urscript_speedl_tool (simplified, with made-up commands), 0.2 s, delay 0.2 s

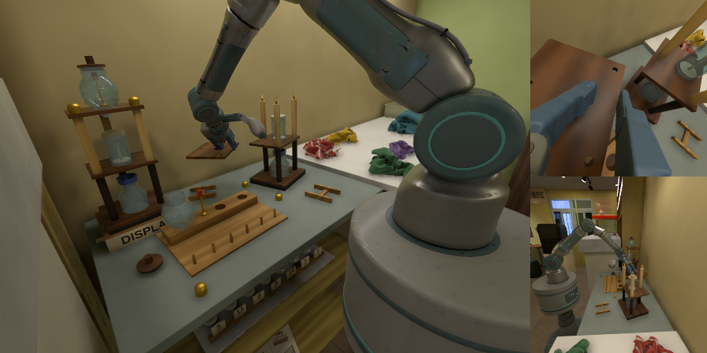R -137 258 879, 17 70 69, 98 -6 -18, 35. Base. Camera 453, -2 41 91, 100 6 0

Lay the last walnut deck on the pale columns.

speedl(in_tool([0.218, 0.165, -0.114, -0.11, 0.05, 0.19]), a=5)
rq_move(191)
set_base([0.000, 0.000, 0.00])
